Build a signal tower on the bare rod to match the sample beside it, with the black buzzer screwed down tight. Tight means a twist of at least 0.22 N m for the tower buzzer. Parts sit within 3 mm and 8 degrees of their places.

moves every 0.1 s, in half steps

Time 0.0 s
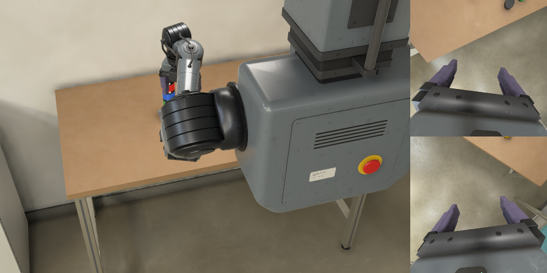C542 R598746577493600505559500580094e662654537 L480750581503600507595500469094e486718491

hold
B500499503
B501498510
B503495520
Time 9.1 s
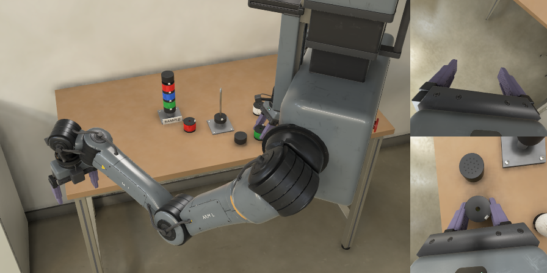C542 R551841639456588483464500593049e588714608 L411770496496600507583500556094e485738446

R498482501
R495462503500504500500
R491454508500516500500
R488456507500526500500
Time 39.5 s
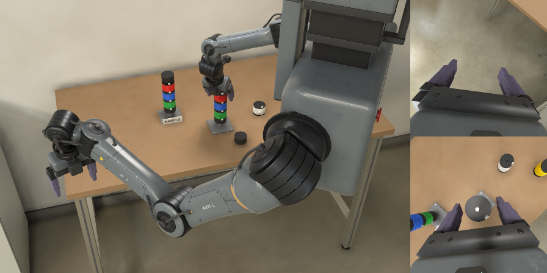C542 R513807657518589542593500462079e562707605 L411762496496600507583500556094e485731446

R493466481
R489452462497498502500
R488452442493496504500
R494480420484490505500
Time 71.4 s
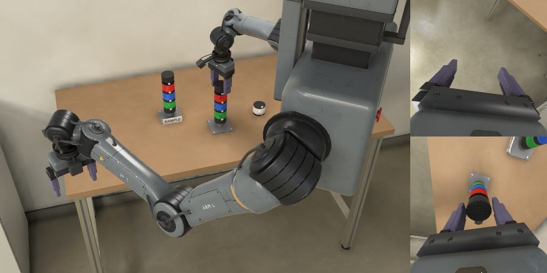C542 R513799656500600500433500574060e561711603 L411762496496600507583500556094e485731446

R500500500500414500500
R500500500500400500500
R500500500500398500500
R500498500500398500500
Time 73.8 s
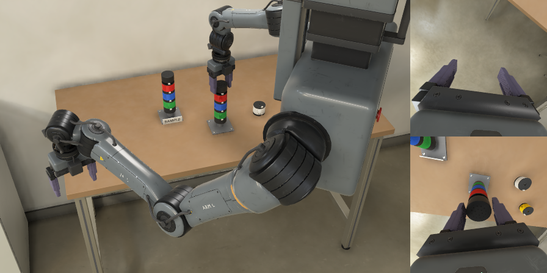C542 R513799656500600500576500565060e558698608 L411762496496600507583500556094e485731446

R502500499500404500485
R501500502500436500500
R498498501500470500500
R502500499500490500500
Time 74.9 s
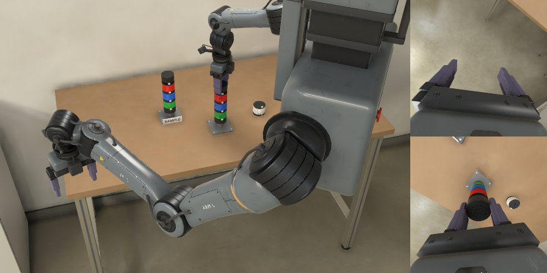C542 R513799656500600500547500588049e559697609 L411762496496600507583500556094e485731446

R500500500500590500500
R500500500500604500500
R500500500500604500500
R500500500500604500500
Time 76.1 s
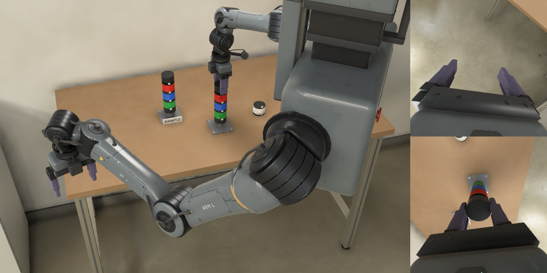C542 R513799656500600500525500403049e560703606 L411762496496600507583500556094e485731446

R502500499500604500500
R502500499500604500500
R502500499500604500500
R502500499500604500500
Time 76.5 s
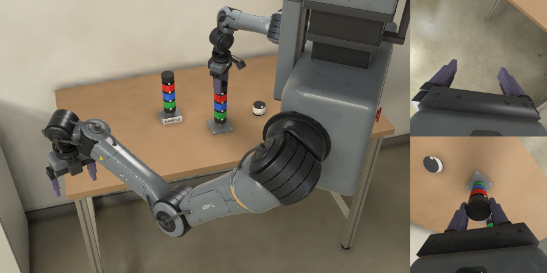C542 R513799656500600500448500414049e560705605 L411762496496600507583500556094e485731446

R502500499500606500500
R502500499500606500500
R502500499500600500500
R502500499500576500500
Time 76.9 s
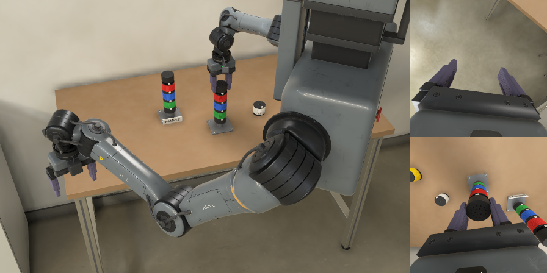C542 R513799656500600500403500474049e560707604 L411762496496600507583500556094e485731446

R502500499500552500500
R501500497500542500500
R501500497500540500500
R501500497500538500500
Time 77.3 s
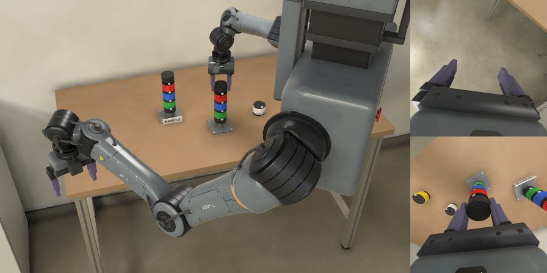C542 R513799656500600500400500507049e561709604 L411762496496600507583500556094e485731446

R501500497500538500500
R501500497500540500500
R501500497500538500500
R500500500500530500500
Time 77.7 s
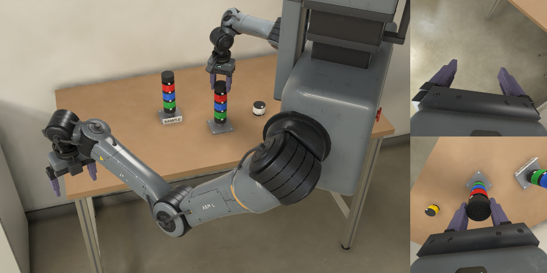C542 R513799656500600500406500534049e561710603 L411762496496600507583500556094e485731446

R500500500500520500500
R500500500500516500500
R500500500500514500500
R500500500500516500500
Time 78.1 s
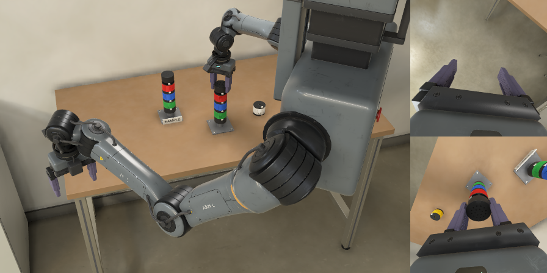C542 R513799656500600500410500543049e561710603 L411762496496600507583500556094e485731446

R500500500500516500500
R500500500500494500500
hold
hold
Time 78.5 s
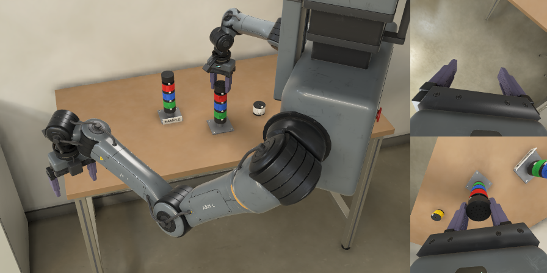C542 R513799656500600500410500543049e561710603 L411762496496600507583500556094e485731446

hold
hold
R500500500500508500500
R500500500500520500500
R500500500500524500500
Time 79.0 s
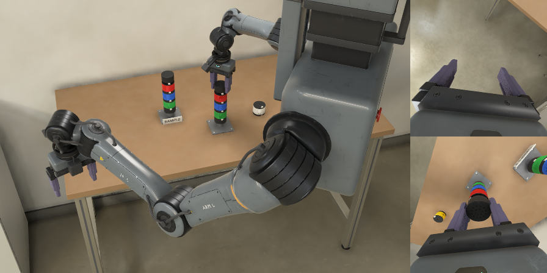C542 R513799656500600500413500550049e561710603 L411762496496600507583500556094e485731446

R500500500500522500500
R500500500500516500500
hold
R501500502
hold
R501500502500506500529
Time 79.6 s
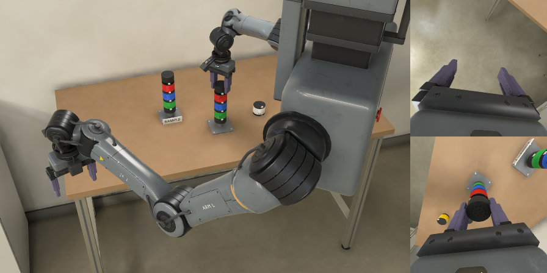C542 R513799656500600500417500555049e561710603 L411762496496600507583500556094e485731446

hold
hold
hold
hold
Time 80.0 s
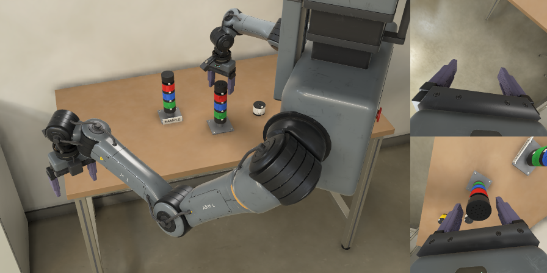C542 R513799656500600500418500557078e561710603 L411762496496600507583500556094e485731446

hold
R499498498
R500482500
R501466502502498499500
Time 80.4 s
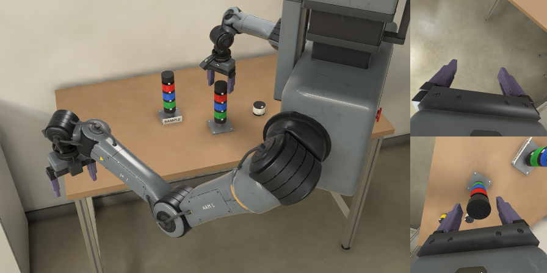C542 R513796656500600500418500557078e562710603 L411762496496600507583500556094e485731446

R500456504507492500500
R499454503514486503500
R499460503517480506500
R499466505520476507500
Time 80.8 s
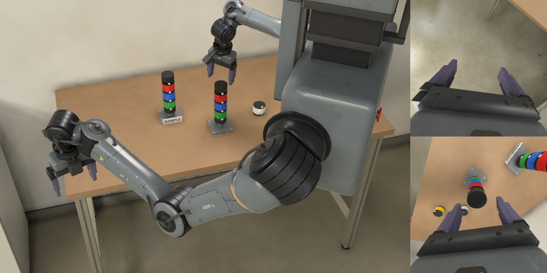C542 R513787657496599511412491546078e571712604 L411762496496600507583500556094e485731446

R497468507522476505500
R496468505521476508500
R496470505520478509500
R498474504517482509500
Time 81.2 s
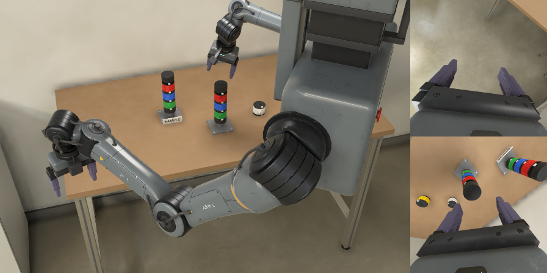C542 R512780658488596526406480528078e584712605 L411762496496600507583500556094e485731446

R497478502511488507500
R498484501508492505500
hold
R500498500501498502500
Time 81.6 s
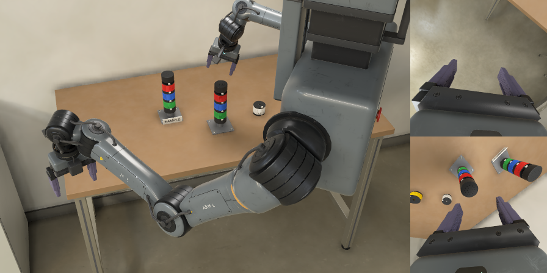C542 R512777658483594530405476522078e590711605 L411762496496600507583500556094e485731446

hold
R500500500
hold
hold
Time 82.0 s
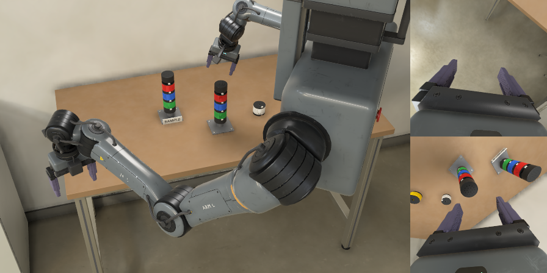C542 R512777658483594530405476522078e590711605 L411762496496600507583500556094e485731446

hold
hold
hold
hold
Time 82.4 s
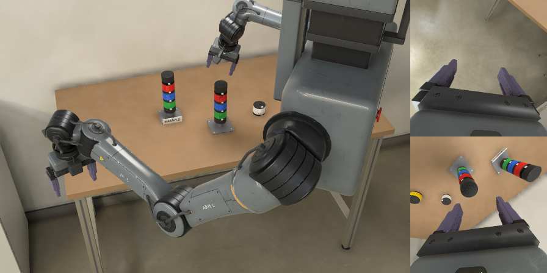C542 R512777658483594530405476522078e590711605 L411762496496600507583500556094e485731446

done
